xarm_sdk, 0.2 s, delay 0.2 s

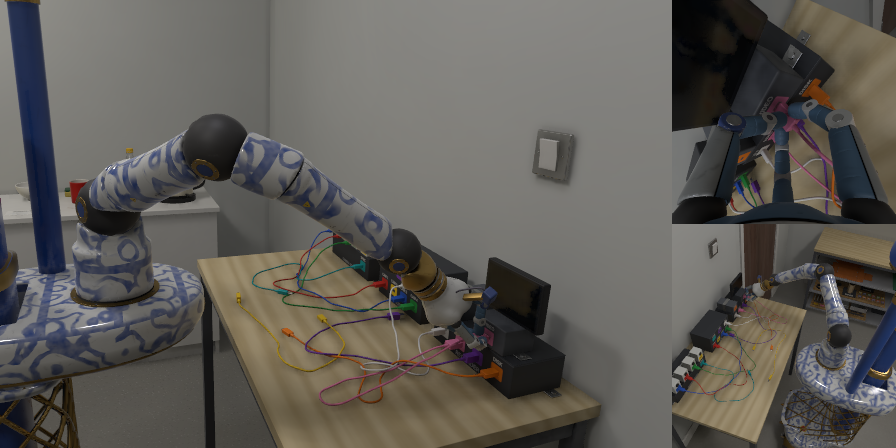R 661 -336 97, 71 0 -70, -70 -2 -71, 9, tips 0 -4 139, 16 5 144, -15 5 144. Base. Camera 60 -1050 547, 38 88 -27, 92 -39 4
arm.set_servo_cartesian([660.9, -335.7, 96.8, -134.5, -0.8, -89.1])
arm.set_gripper_position(51)
arm.move_thumb(0.0, -4.5, 139.3)
arm.move_index(15.5, 5.0, 144.1)
arm.move_middle(-15.2, 5.4, 143.6)
base.move(0.0, 0.0, 0.0)

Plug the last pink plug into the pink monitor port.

arm.set_servo_cartesian([670.1, -333.7, 96.1, -134.2, -0.8, -89.1])
arm.set_gripper_position(0)
arm.move_thumb(0.0, 0.8, 136.2)
arm.move_index(-9.9, -5.6, 128.6)
arm.move_middle(9.3, -5.1, 129.1)
base.move(0.1, 0.0, 0.0)
